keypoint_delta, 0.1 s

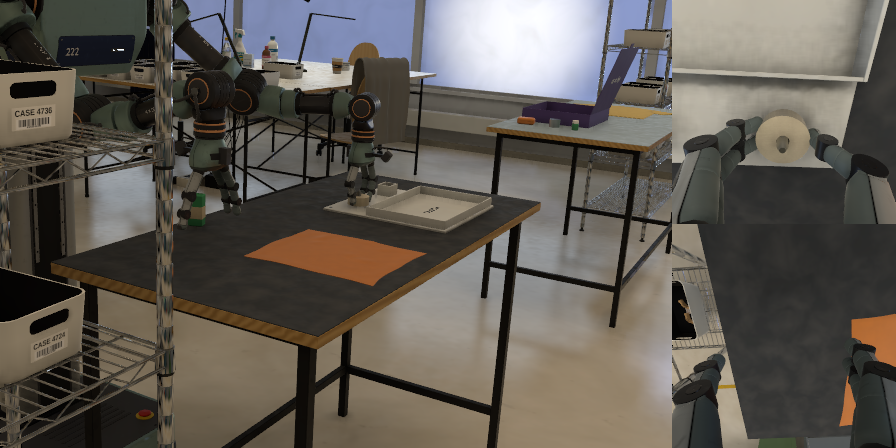R -222 411 1544, 0 100 0, 51 0 86, 126, tips 0 -75 146, 12 74 147, -12 74 147. L 84 502 2123, 0 100 0, -51 0 -86, 46, tips 0 32 145, 12 -30 146, -12 -32 146. Base. Camera 533, 1 26 96, 100 -5 0

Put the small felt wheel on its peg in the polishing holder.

R500500500 L500504500508499513494499488t500484496i500512497m500514497 B500500500
